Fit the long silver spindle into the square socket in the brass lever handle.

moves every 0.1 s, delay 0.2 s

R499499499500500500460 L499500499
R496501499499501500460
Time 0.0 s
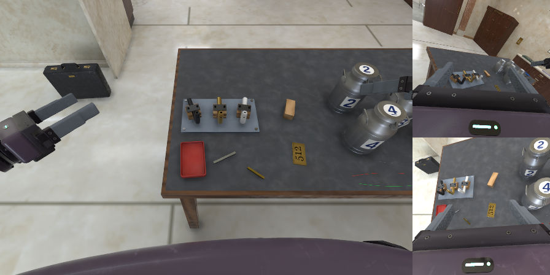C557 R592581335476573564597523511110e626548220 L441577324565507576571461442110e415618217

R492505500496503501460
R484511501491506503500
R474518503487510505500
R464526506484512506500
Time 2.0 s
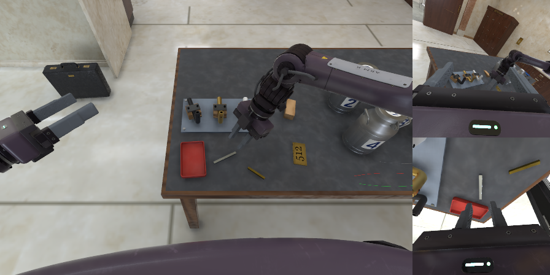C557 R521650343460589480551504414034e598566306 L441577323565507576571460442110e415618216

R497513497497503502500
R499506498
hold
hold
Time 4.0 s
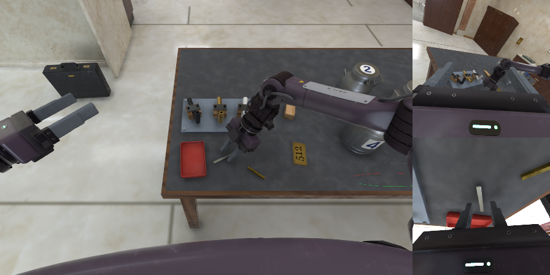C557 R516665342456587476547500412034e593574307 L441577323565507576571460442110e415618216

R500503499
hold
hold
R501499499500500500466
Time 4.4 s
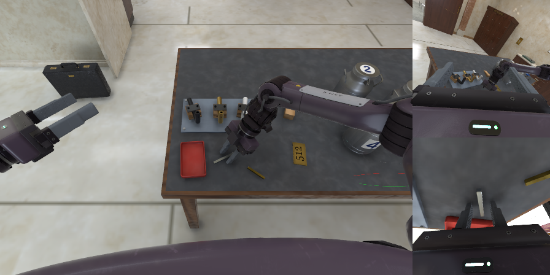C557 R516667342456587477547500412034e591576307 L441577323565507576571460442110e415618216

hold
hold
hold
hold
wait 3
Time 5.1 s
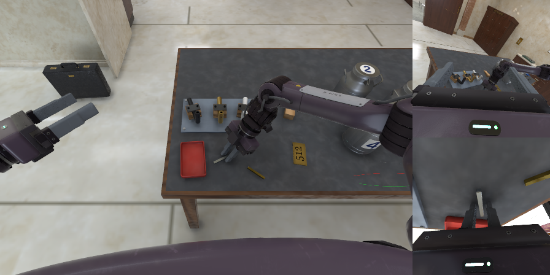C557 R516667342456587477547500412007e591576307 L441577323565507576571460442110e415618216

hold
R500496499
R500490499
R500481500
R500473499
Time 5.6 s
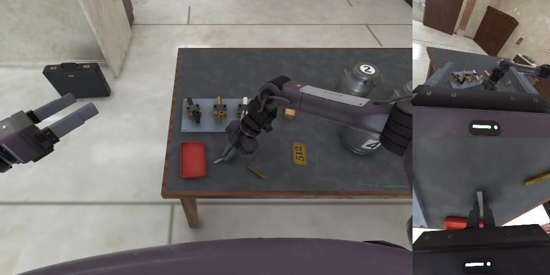C557 R516666342456587477547500412007e592575307 L441577323565507576571460442110e415618216

R500477499e504488501
R501489499
hold
R500500499
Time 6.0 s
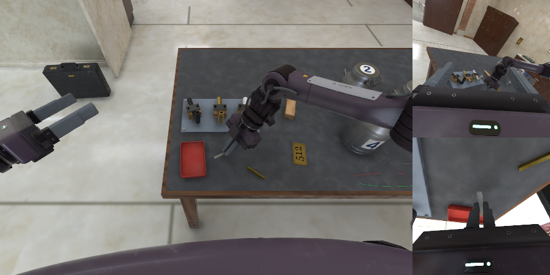C557 R516658342456587477547500412007e594571307 L441577323565507576571461442110e415618216

hold
hold
R499492500505498497500
R499482502511494493500
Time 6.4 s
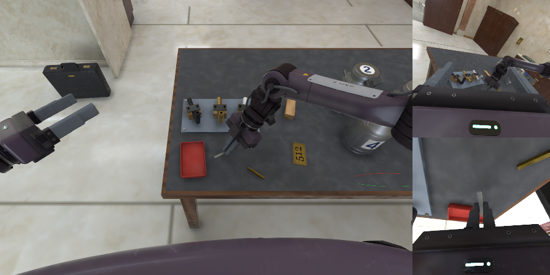C557 R516658342456587477547500412007e594571307 L441577323565507576571460442110e415618216

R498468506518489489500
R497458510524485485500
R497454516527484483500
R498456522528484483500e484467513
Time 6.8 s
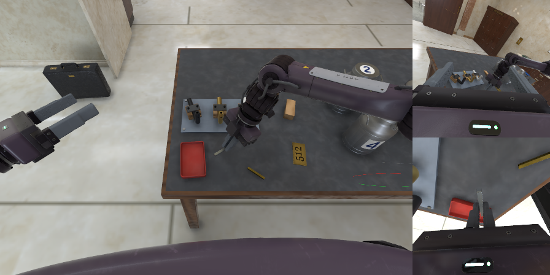C557 R515648344469595491558512419007e594563309 L441577323565507576571461442110e415618216

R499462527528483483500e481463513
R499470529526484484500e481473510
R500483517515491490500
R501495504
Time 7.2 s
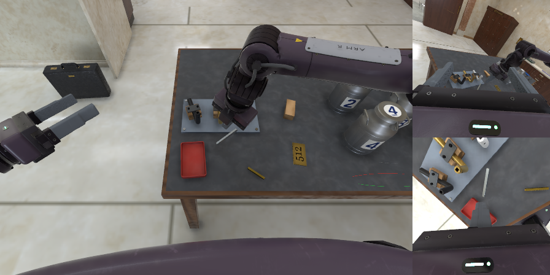C557 R514630355492596528580523445000e587549314 L441577323565507576571460442110e415618216

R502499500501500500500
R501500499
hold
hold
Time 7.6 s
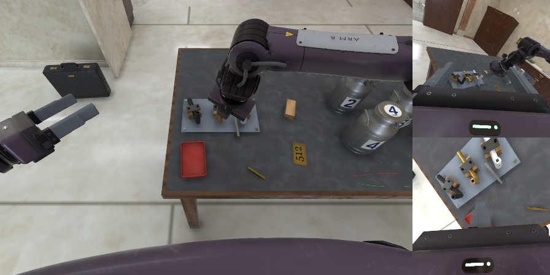C557 R514627358496593536584523451000e586548314 L441577323565507576571460442110e415618216

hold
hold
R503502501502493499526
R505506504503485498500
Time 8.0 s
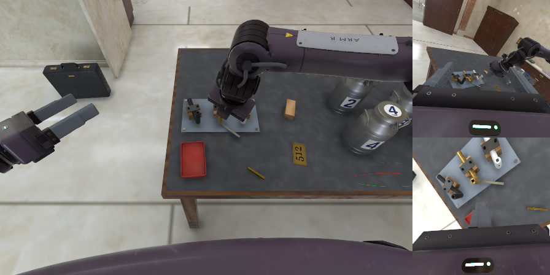C557 R514627358496593536584523451000e586549314 L441577323565507576571460442110e415618216

R509512506504478497500
R512517508506472496500
R513520509507469495500
R513521509507468495500
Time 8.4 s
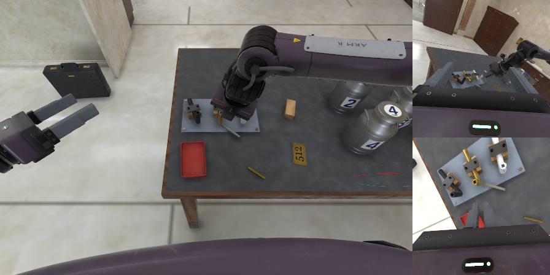C557 R516631360490592539595521476023e594551311 L441577323565507576571460442110e415618216

R512522508507468496500e519505487
R511522507507468496500e516504489
R509522506507468496500e510504492
R508524506507469495500
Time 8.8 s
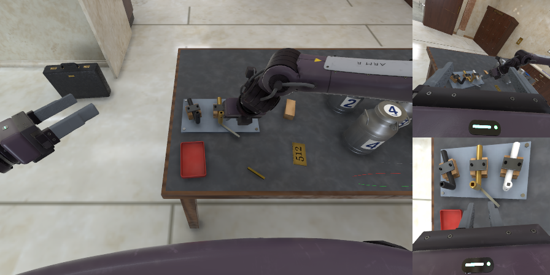C557 R521641364477589540596514525026e601553305 L441577323565507576571460442110e415618216

R504522504507471496500
R501519502506474496500
R500512501504482497500
R499507500502491499500
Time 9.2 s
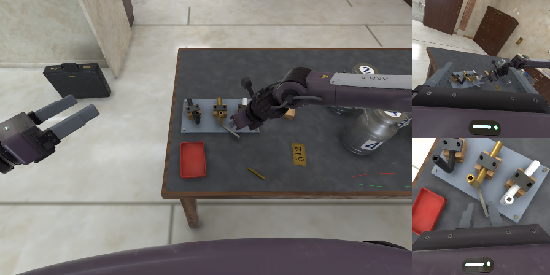C557 R524652367465587536575503565026e602556304 L441578323565507576571460442110e415618216

R499503500
hold
R500499499500500500500
hold
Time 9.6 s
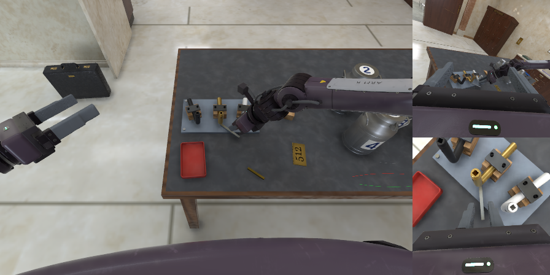C557 R524655368463587533567500575026e601556305 L441578323565507576571461442110e415618216

hold
R498506501
R496514503
R496518503
R497517502
R498514501
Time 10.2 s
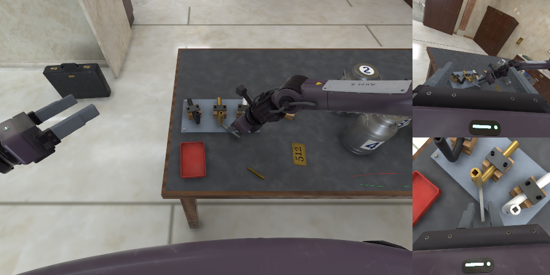C557 R522659369463587533567500575026e598559307 L441578323565507576571460442110e415618216

R498510500
R500506500
R500503499
hold
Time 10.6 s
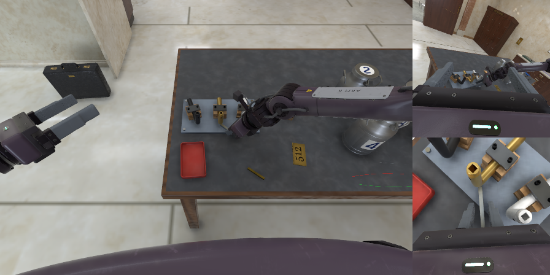C557 R521665370463587533567500575026e596562308 L441578323565507576571461442110e415618216

hold
hold
R500499500500500500474
hold
hold
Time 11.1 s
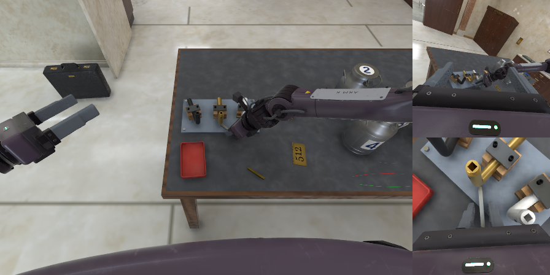C557 R521666370463587533567500575026e596562308 L441578323565507576571460442110e415618216

hold
hold
hold
R502499497
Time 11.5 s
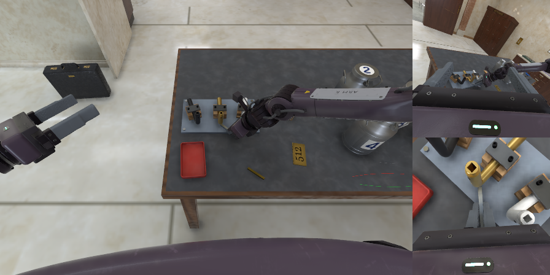C557 R521666370463587533567500575007e596562308 L441578323565507576571460442110e415618216

R505498494
R509495492
R511493490
R511488490
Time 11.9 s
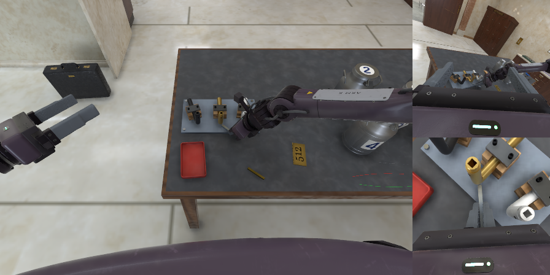C557 R523665368463587533567500575007e597562307 L441578323565507576571460442110e415618216

R508481492
R505482495
R502491497
hold
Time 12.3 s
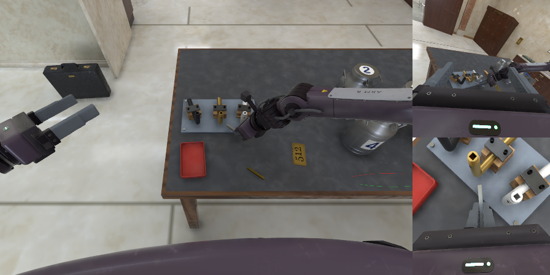C557 R527659365463587533567500575007e604558303 L441578323565507576571461442110e415618216

hold
hold
R499497498497503501500
R498494497492508503500
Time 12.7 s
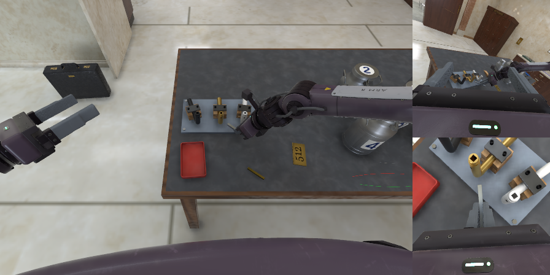C557 R527658365463587533567500575007e604558303 L441578323565507576571460442110e415618216

R496490496486514506500e495496505
R495486495480519508500e493496507
R493481496477523509500e493497506
R492478497475525509500
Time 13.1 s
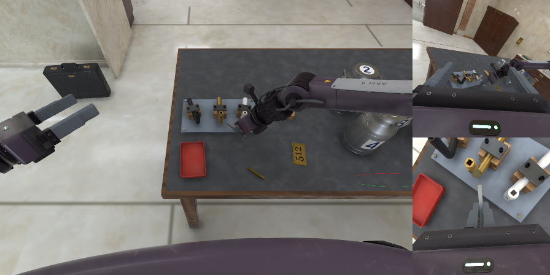C557 R525653363461589523579520558007e602556304 L441577323565507576571460442110e415618216

R492477498474526509500
R492477499474526510500
R492476501475526510500
R492476503475526510500
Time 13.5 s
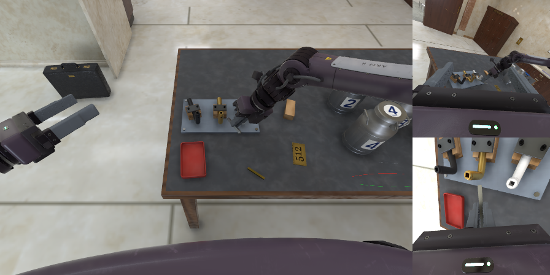C557 R522644363453588504588546511007e600556306 L441577323565507576571460442110e415618216

R492477504474525510500
R492478505474525510500
R492478508475526510500
R491479510475526510500
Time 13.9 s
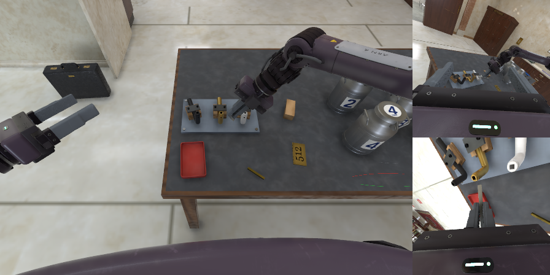C557 R519636365442581493577553464007e598558307 L441577323565507576571460442110e415618216

R490484512475525510500
R489491513475525510500
R492500513475526510500
R496507512475525510500
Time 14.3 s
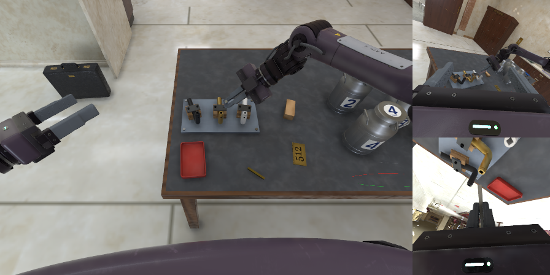C557 R514628371425565490542536416007e595564308 L441577323565507576571461442110e415618216

R499508509478522509500
R501507506483519507500
R502505504488513505500
R501503501493508503500
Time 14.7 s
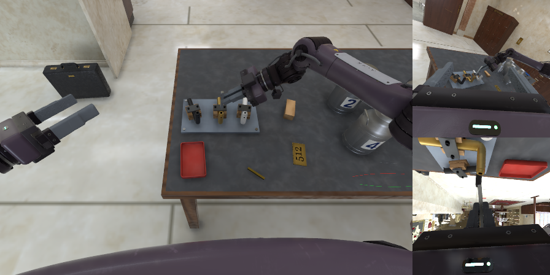C557 R512630375416554497510510401007e594572306 L441577323565507576571460442110e415618216

R500504500497504502500
R500506499
R500505499
R500504499
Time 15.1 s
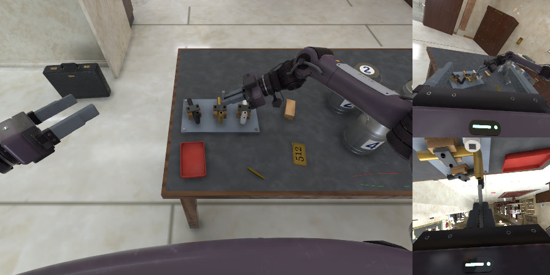C557 R513633376413550501499500400007e595577304 L441577323565507576571461442110e415618216

R500502498
hold
hold
hold
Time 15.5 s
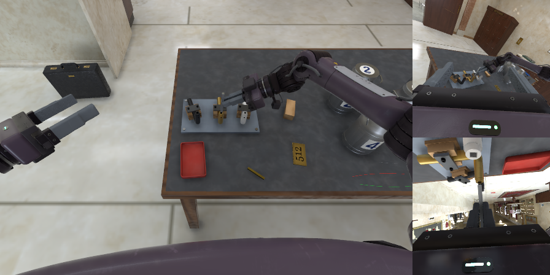C557 R513635376413550501499501400007e594577304 L441577323565507576571460442110e415618216

R499501499
R499503499499500499500
R500503499
R500502499500500500500
R500503498
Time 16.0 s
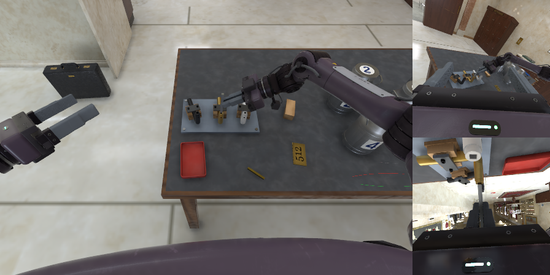C557 R513636376414550500499500400007e593577305 L441577323565507576571460442110e415618216

R501504498
R500507499
R500509499
R500508499
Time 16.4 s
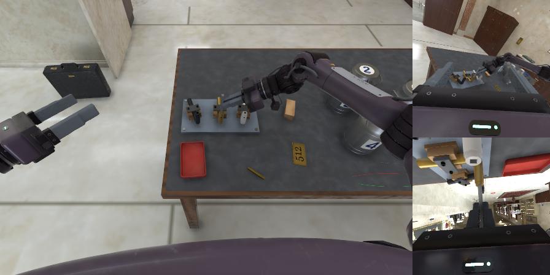C557 R513638376413550500500500400007e593578305 L441577323565507576571461442110e415618216

R500509499
R500508499
R500507499
R500506499
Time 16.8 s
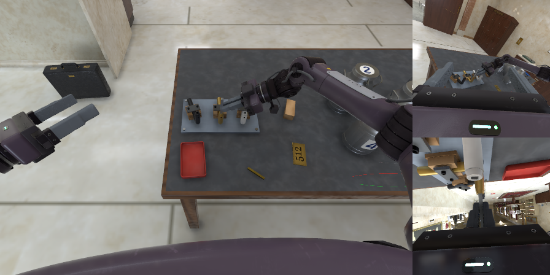C557 R513642376414550500500500400007e591579305 L441577323565507576571461442110e415618216

R500507499
R500507499
R500508499
R500509499
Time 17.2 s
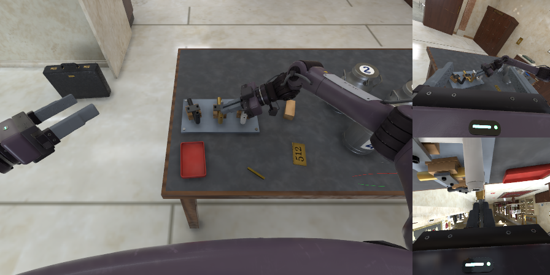C557 R513644377413549500500500400007e589580306 L441577323565507576571461442110e415618216

hold
hold
R500504499500500498533
R500499499
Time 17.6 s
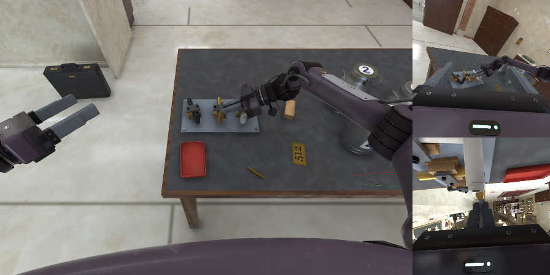C557 R513644377413549500500500400007e589580307 L441577324565507576571461442110e415618217

R504494499
R509488499
R516478498
R522471497
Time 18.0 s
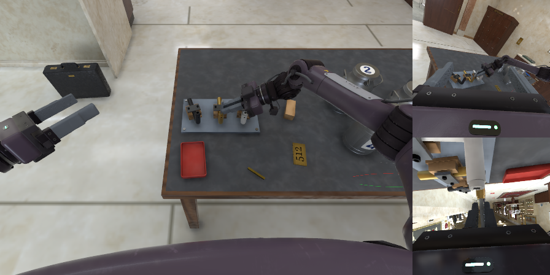C557 R515642376413550500500500400025e592578305 L441577323565507576571460442110e415618216

R526466498e518481495
R527465498
R523470499
R516478499
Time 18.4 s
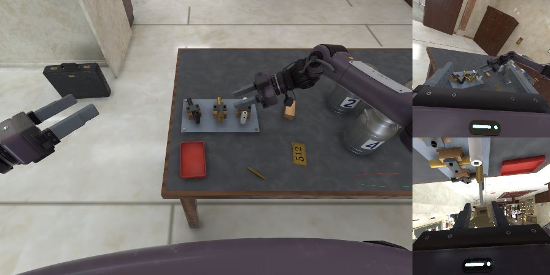C557 R525628376414550501500500400040e600571302 L441577323565507576571461442110e415618216

R508488498
hold
hold
hold
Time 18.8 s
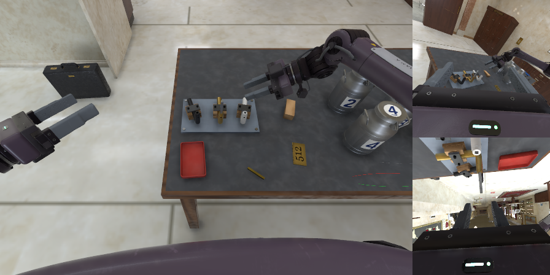C557 R530622376414550500500500400040e603568301 L441577323565507576571461442110e415618216

hold
hold
hold
hold
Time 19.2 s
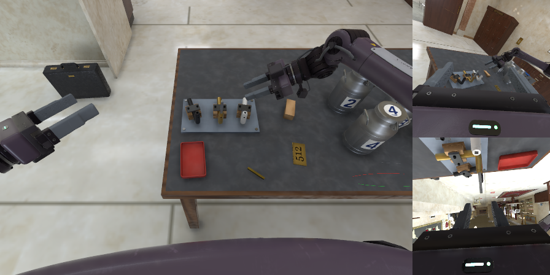C557 R530622376413550500500500400040e603568301 L441577323565507576571461442110e415618216

hold
hold
hold
hold
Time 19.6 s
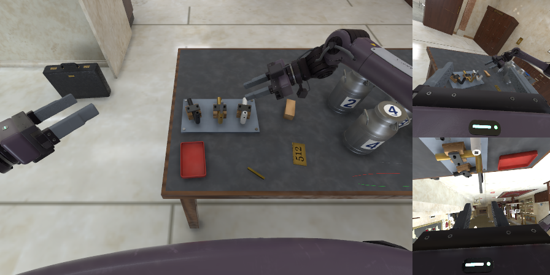C557 R530622376413550500500500400040e603568301 L441577323565507576571461442110e415618216

done
